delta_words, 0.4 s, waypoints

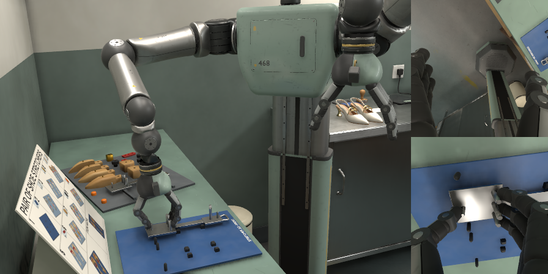R -148 531 992, 7 100 2, 96 -7 28, 49, tips 0 -33 144, 23 32 147, 0 33 147, -23 33 147. L 288 222 781, 0 100 0, -89 0 45, 126, tips 0 76 145, 23 -74 147, 0 -74 147, -23 -74 147. Base. Camera 1429, -1 29 96, 100 4 0

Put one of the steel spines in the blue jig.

R down 2 tipaway 0 close 15t500526492i500485497m500484497r500483496 L right 0 tipaway 0 B500500500
